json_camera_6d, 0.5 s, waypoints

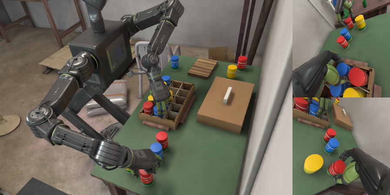R -2 261 851, 11 76 65, 89 -37 28, 59, tips 15 10 125, 24 84 126, 7 84 126, -10 40 66, -22 39 60. L 57 51 1084, 10 75 65, -33 -59 74, 40, tips 15 -18 124, 24 -73 125, 7 -73 125, -10 -42 56, -22 -42 51. Base. Camera 821, -10 -76 -65
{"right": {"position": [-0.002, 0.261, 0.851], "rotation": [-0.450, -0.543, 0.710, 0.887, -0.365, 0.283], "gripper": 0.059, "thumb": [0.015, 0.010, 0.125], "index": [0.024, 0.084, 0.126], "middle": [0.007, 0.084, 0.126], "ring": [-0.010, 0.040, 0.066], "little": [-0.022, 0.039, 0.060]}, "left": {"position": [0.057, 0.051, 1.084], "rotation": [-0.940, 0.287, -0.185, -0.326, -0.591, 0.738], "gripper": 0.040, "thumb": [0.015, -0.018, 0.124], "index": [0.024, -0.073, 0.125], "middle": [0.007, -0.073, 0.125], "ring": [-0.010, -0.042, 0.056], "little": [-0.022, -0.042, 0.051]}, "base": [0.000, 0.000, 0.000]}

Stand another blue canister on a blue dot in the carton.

{"right": {"position": [-0.002, 0.261, 0.851], "rotation": [-0.449, -0.543, 0.709, 0.887, -0.365, 0.283], "gripper": 0.051, "thumb": [0.015, 0.014, 0.125], "index": [0.024, 0.080, 0.126], "middle": [0.007, 0.079, 0.126], "ring": [-0.010, 0.041, 0.066], "little": [-0.021, 0.039, 0.060]}, "left": {"position": [0.058, 0.052, 1.084], "rotation": [-0.940, 0.287, -0.184, -0.325, -0.591, 0.738], "gripper": 0.026, "thumb": [0.016, -0.023, 0.124], "index": [0.024, -0.071, 0.125], "middle": [0.007, -0.071, 0.125], "ring": [-0.010, -0.043, 0.056], "little": [-0.021, -0.042, 0.051]}, "base": [0.000, 0.000, 0.000]}
